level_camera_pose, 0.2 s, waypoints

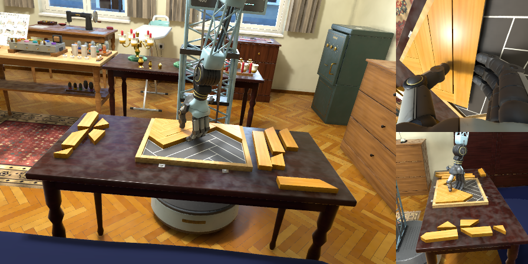R 5 563 1180, -20 96 20, 66 28 -69, 56, tips 0 -41 176, 30 39 178, 0 39 178, -30 39 178. Camera 612, 4 43 90, 100 -8 0
R501641545480596520566528431056t500500500i500500500m500500500r500500500

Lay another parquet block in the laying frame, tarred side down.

R501641546480596521566529431056
